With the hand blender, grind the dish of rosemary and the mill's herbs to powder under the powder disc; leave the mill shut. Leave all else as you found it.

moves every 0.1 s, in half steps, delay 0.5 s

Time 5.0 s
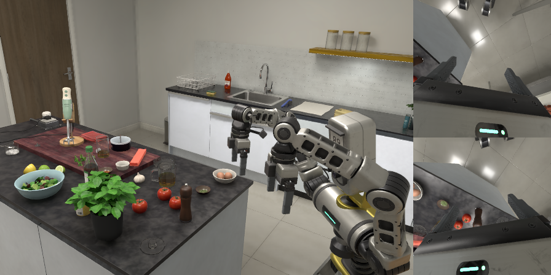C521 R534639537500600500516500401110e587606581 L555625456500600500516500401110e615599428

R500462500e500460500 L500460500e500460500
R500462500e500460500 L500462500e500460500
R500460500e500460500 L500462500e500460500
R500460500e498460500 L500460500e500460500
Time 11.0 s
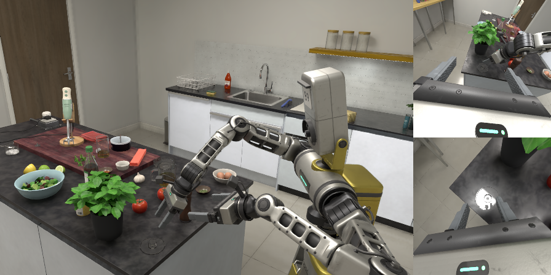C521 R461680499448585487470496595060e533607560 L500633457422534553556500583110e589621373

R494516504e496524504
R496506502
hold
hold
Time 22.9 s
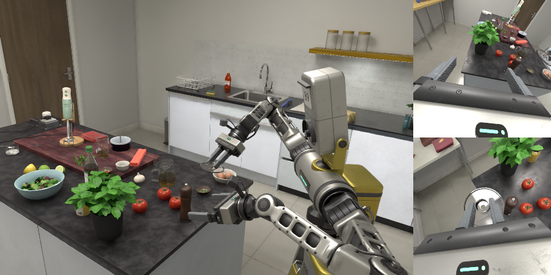C521 R508635530435562456443500583031e576601619 L500633457422534553556500583110e589621373

R500500500 B500500476
L500500502 B500500470
B500500464
R500500502 B500500459
B500500454
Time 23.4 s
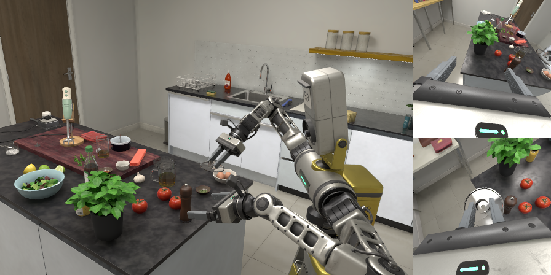C521 R509635533434562458446500584031e580601620 L499633460424534555558500581110e585621374

B500500448
R502500500 B500500443
L500500502 B500500439
B500500436
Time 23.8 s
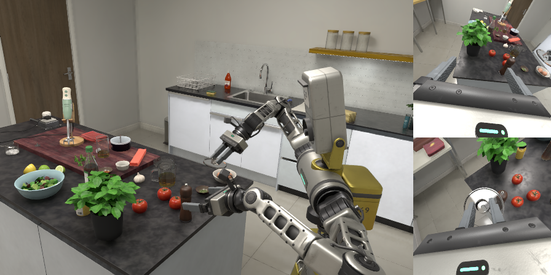C521 R512635542431562463453500588031e589601622 L496633470429534561565500576110e575621377

B500500432
B500500428
R500500502 B500500425
B500500423
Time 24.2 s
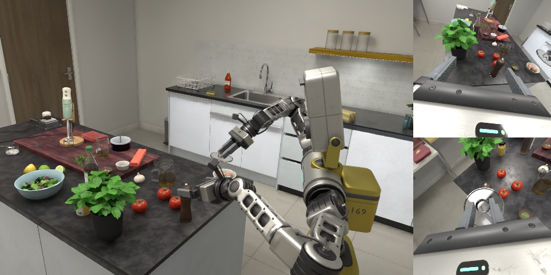C521 R520635558426562474467500595031e609601625 L492633490439534572576500565110e556621385

B500500421
B500500419
B500500417
B500500417
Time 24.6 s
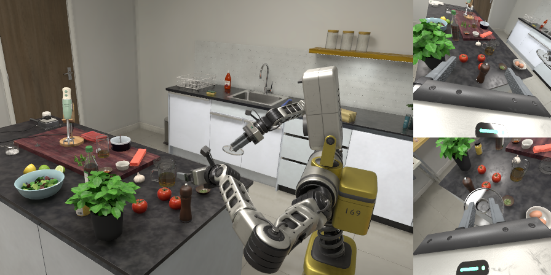C521 R534635576422562490488500599031e635602624 L493633516455534583588500547110e533620400

B500500417
B500500417
B500500417
B500500418
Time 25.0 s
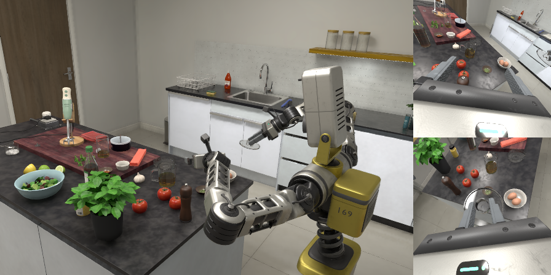C521 R555635594422562510512500599031e665602615 L500633545477534591597500525110e511620423

B500500420
B500500422
B500500425
B500500428
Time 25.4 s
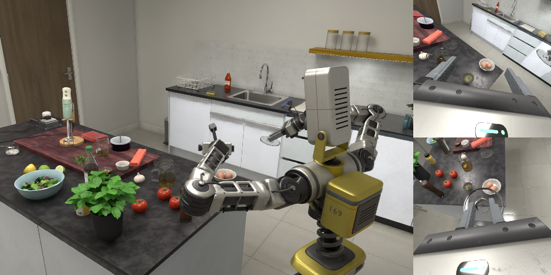C521 R581635607427562529537500593031e692602599 L515633573501534594600500499110e494620453

B500500431
B500500434
B500500438
B500500443
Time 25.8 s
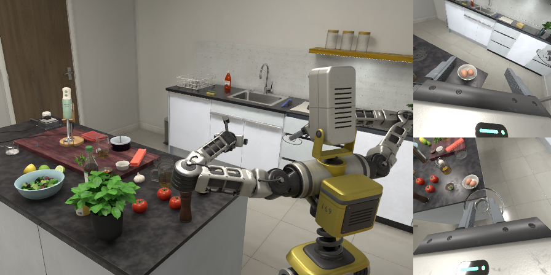C521 R608635612437562546559500581031e714602577 L536633596524534591597500474110e486620484

B500500447
R498500500 B500500452
L498500500 B500500458
B500500463
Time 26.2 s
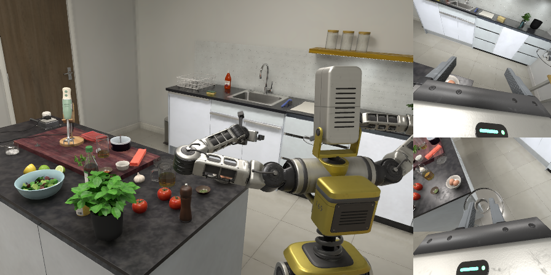C521 R632635611448562559575500566031e728602554 L559633611543534583589500454110e486620513

B500500468
B500500474
B500500481
R498500500 B500500487
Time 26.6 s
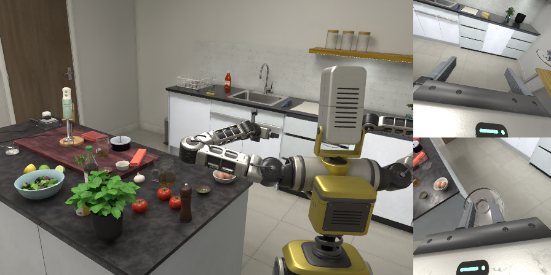C521 R652635606460562567586500551031e736602531 L580633619558534574579500438110e490620538

L498500500 B500500493
B503500495
B514499486
B529499470
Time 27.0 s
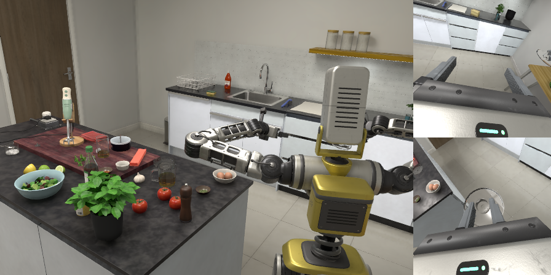C521 R661635603466562570590500544031e738602522 L590633622564534569573500432110e493621546

B543498456
B551498447
L504502502 B554497443
R502498498 B552498446
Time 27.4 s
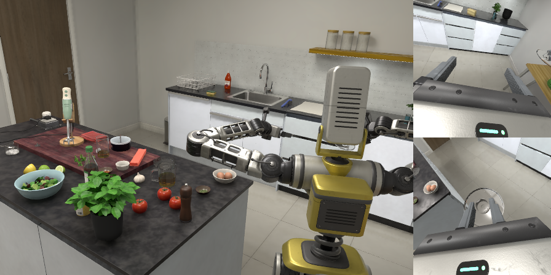C521 R663635602468562571591500541031e738601519 L593633623566534567571500430110e495621550

B544498454
L498498498 B531499467
R496498498 B516499483
L493496493 B507500496
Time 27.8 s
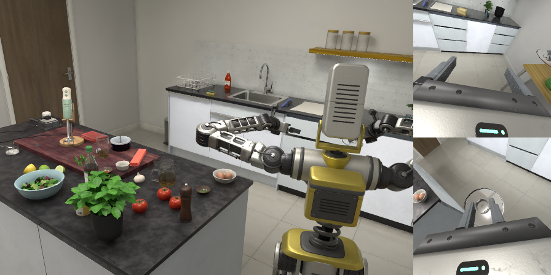C521 R682635614479562575596500527031e746601521 L616633645575534557561500420110e510621592

B512500501
B525500501
L505504508 B540500500
B550500499
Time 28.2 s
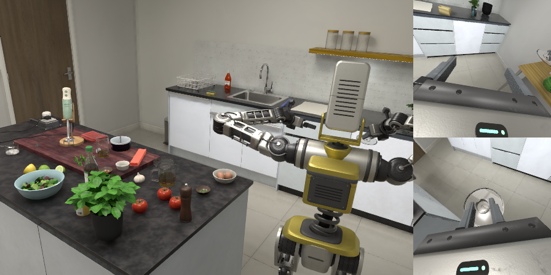C521 R701635622488562577599500515031e750601521 L639633661581534547550500413110e524620617

B557500499
B561500499
B561500500
B558500500
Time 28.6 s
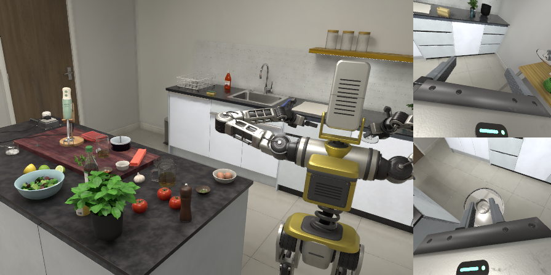C521 R703634628489562578599500515031e755601531 L641632667581534547550500413110e528621626

B551500500
B542500499
B531500499
B519500500
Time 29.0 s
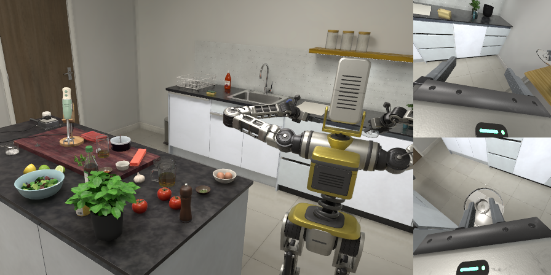C521 R713635648489562577599500515031e763601548 L651633687582534547550500413110e537621644

B507500501
B504500505
B509500511
B517500518
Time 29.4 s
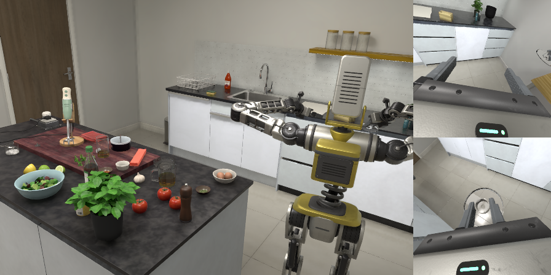C521 R724635669488562577599500515031e773601569 L662633709582534547550500413110e547621665

B524501525
B531501531
R498500502 L498500500 B536501538
B542501544
